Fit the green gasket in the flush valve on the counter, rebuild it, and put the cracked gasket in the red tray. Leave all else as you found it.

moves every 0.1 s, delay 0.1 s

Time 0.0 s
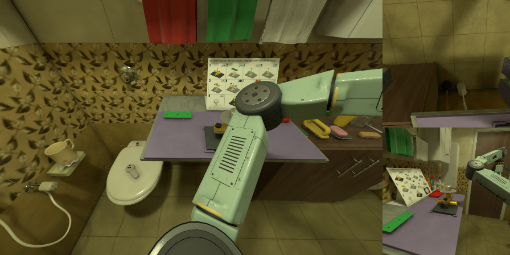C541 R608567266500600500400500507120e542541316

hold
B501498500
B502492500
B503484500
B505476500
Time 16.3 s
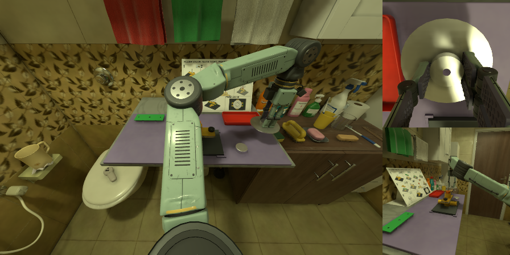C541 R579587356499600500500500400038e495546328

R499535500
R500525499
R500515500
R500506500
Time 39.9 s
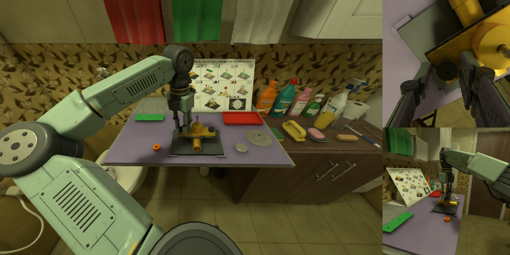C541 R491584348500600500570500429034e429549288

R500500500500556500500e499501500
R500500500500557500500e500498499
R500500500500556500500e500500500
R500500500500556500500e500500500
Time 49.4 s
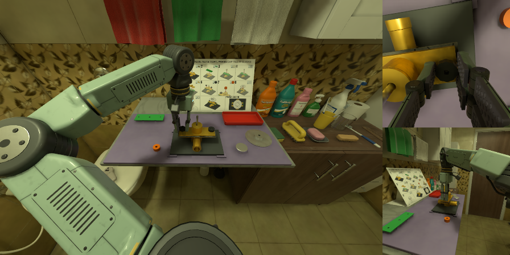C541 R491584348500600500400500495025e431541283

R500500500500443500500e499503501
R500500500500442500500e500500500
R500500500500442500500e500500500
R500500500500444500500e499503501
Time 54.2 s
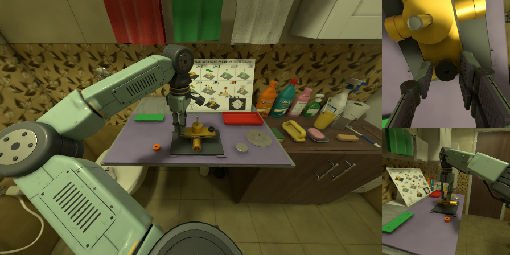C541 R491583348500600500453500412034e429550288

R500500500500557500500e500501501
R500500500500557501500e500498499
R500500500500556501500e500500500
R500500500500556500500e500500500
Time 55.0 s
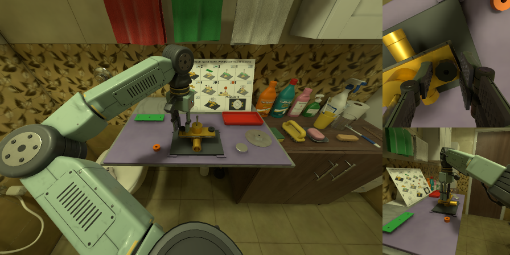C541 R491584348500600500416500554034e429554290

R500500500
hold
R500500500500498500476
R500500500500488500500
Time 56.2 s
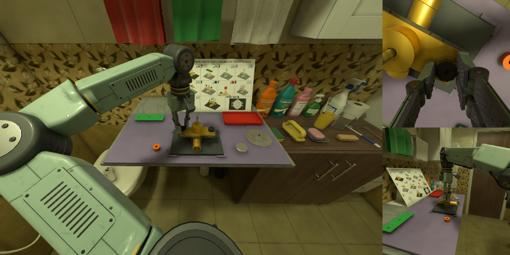C541 R491583348500600500424500435025e431541284

R500500500500444500500e499503501
R500500500500444500500e500500500
R500500500500443500500e500499499
R500500500500443500500e499503501
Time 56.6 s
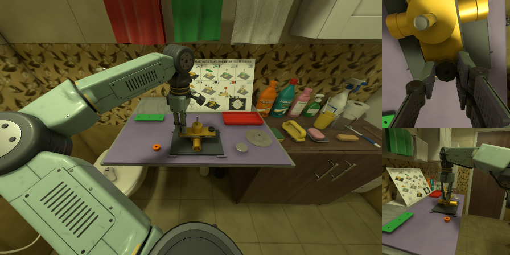C541 R491583348500600500499500400025e431541284

R500500500500444500500e500499499
R500500500500444500500e499499499
R500500500500444500500e500498498
R500500500500444500500e500498498
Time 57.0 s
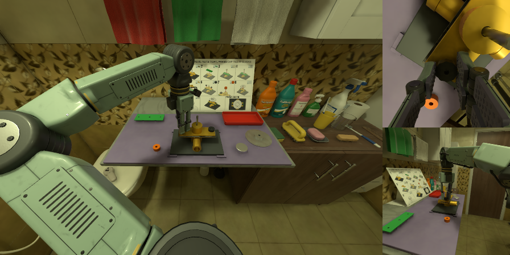C541 R491584348500600500575500433025e431541283

R500500500500443500500e499503501
R500500500500443500500e499500499
R500500500500443500500e500499499
R500500500501444500500e499503501
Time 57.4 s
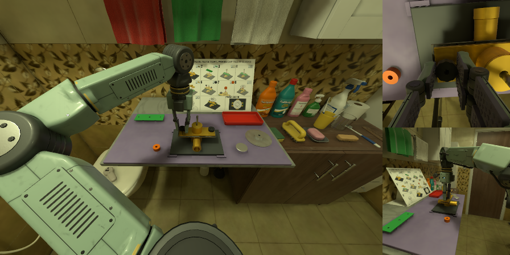C541 R491583348500600500600500503025e431540283

R500499500500443500500e499502500
R500499500500443500500e500500500
R500499500500445500500e499500499
R500498500500445500500e500498499
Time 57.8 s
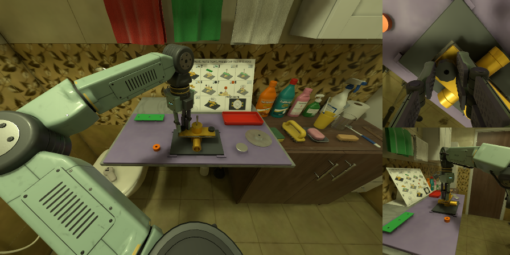C541 R491583348500600500555500584025e431541283

R500498500500443500500e500500500
R500499500500444500500
R501499500500448500500e506482490
R500499500500467500500
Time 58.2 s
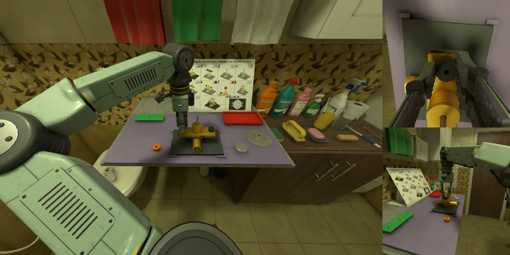C541 R491583348500600500473500596025e432536281

R500500500
hold
R500500500500500500500
R500499500
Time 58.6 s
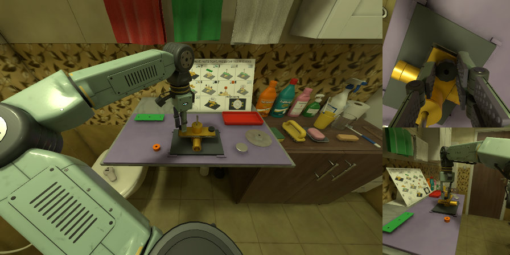C541 R491582348500600500456500590025e433535281

R500492500500503500500
R499484500500508500500
R494482502500517500500
R488486505500526500500
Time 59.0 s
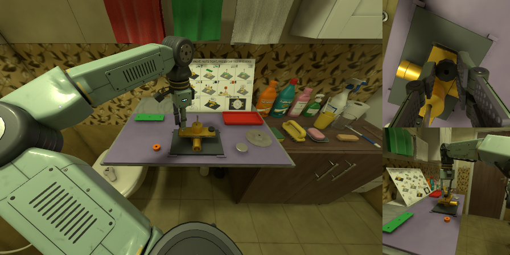C541 R490577348500600500468500595025e433535281

R479493508500536500500
R471500510500543500500
R469505511500546501500
R470509512500547501500e491520502
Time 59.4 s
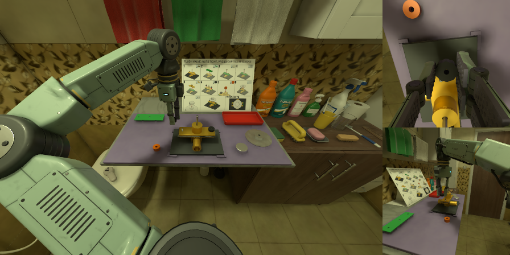C541 R479576352501600500530500596025e429545283

R475512510501546501500e493513498
R477515508501547501500e494505493
R480520507500548501500e493509494
R483524507500548500500e494508494
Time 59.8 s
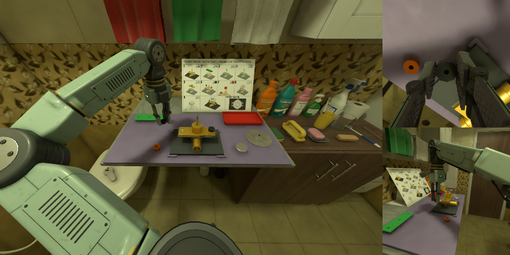C541 R468583356500600500585500553025e426550282

R486530506500548500500e493513495
R490531504501546500500e494508494
R495529502501539500500e494509495
R497524500501530500500e495512498
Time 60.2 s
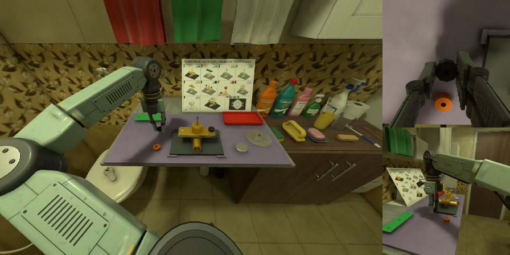C541 R464596358500600500599500489025e423554280

R499519500500517500500e496513500
R500512500500505500500
R501507500500501500500
hold
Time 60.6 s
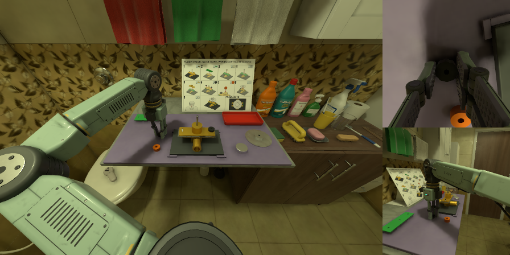C541 R463602358500600500596500473025e422558280

R500500500
hold
R500500500500500500514
hold
hold
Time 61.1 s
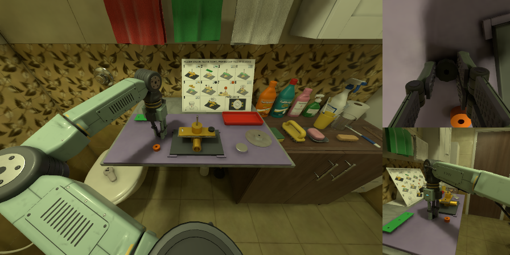C541 R463602358500600500596500473031e422558280

hold
hold
hold
R500486500500505500500
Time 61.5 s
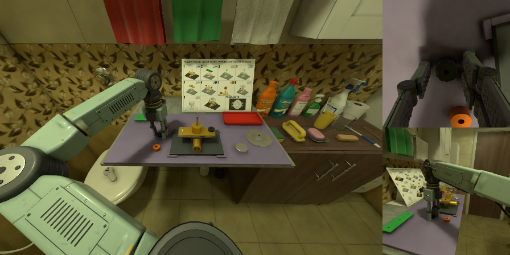C541 R463602358500600500596500473039e422558280

R500471500500510500500
R502459499500514500500
R505452499500518500500
R513448498500520500500
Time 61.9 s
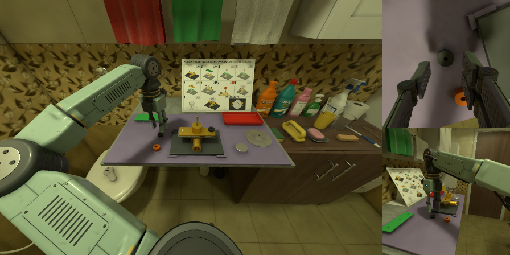C541 R464585358500600500589500454039e425551281

R521452496500522500500
R531460494500524501500
R541467493500526501500
R548478492500526500500
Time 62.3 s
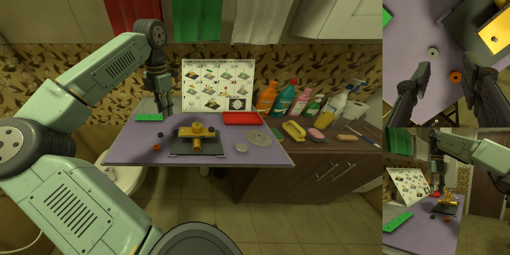C541 R478567356500600501567501425039e432543287

R550488491499523500500
R552495491499521500500
R553499491500519500500
R554500490500519499500
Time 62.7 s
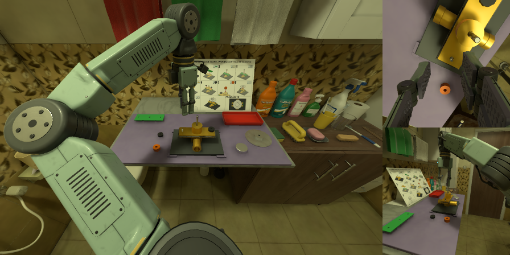C541 R501563352499600500539501408039e440540297

R550500491500518499500
R543501492500515500500
R533504494500513500500
R518514497500511499500
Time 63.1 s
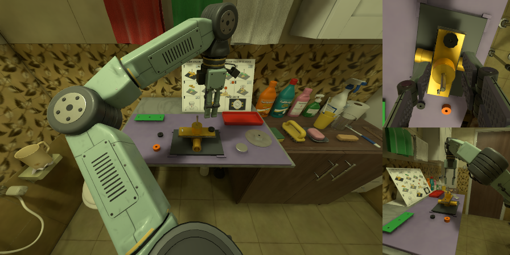C541 R519564348499600500516501401039e449539305

R506524499500510499500
R501528500500509499500
R500525500500508500500
R500514500499505500500
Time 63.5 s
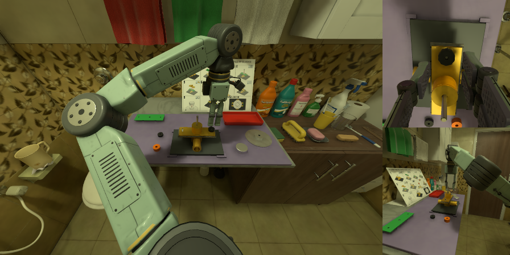C541 R521575348500600500501500400039e447546308

hold
hold
hold
R499504500501514500496e498500498
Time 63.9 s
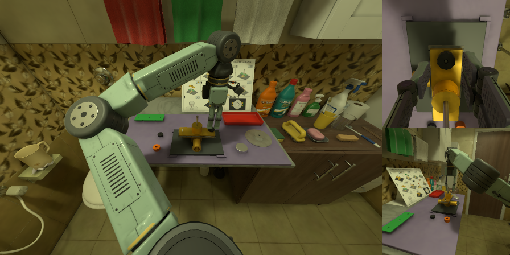C541 R521576348500600500500500400039e447547308

R499508500501529500500e497501498
R500510500500537500500e497505500
R500511500500541500500e498504500
R500511500500540500500e498504500
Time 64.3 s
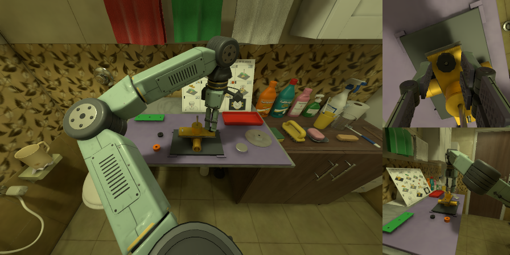C541 R521580348500600500450500414035e446548307

R500509500500534500500e498499498
R500509500500521500500e498498497
R500508500500507500500
R500505500
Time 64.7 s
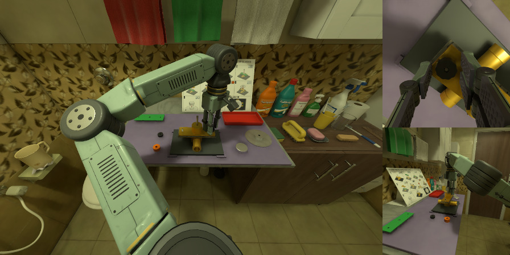C541 R521584348500600500424500435035e445548307

R500502500
hold
hold
R500500500500500500475
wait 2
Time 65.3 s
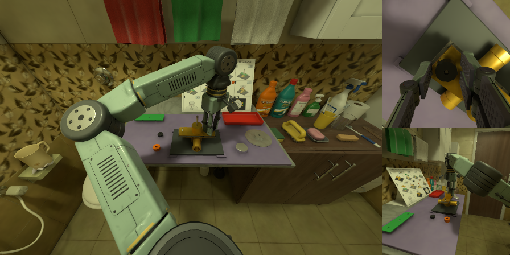C541 R521584348500600500424500435032e445549307

hold
hold
hold
hold
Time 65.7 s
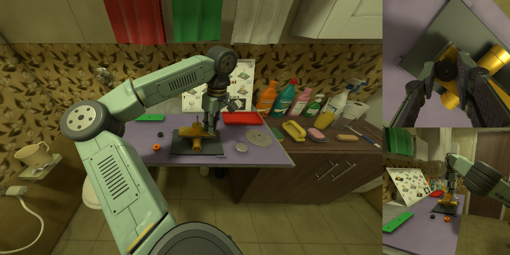C541 R521584348500600500424500435025e445549307

hold
hold
hold
R500500500500489500500
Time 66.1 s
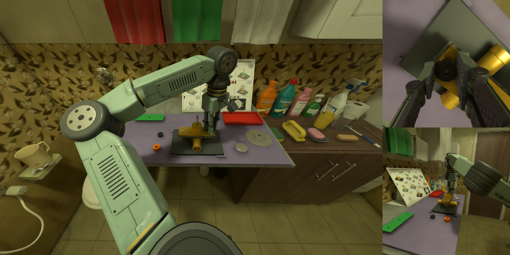C541 R521584348500600500424500434025e445549307

R500500500500476500500
R500500500500463500500
R500500500500453500500
R500500500500448500500e500489494
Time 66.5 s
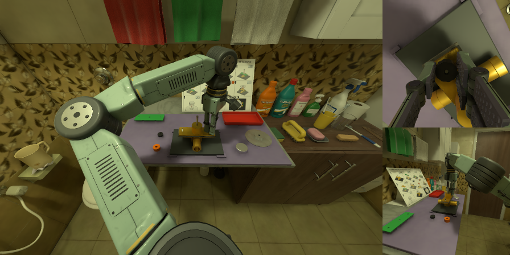C541 R521584348500600500459500409025e445542303

R500500500500447500500e500493496
R500500500500447500500e500498498
R500500500500447499500e500499499
R499500500500448499500e499501500
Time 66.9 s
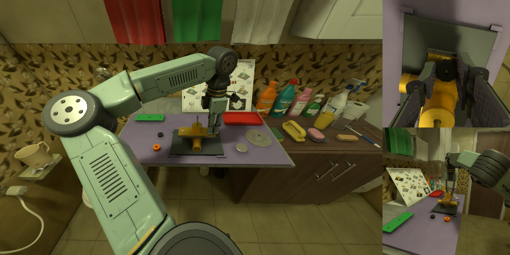C541 R521584348500600500537500407025e445541302

R499500500500448500500e499502501
R500500500500448500500e500500500
R500500500500447500500e500502501
R500500500500448500500e500501500
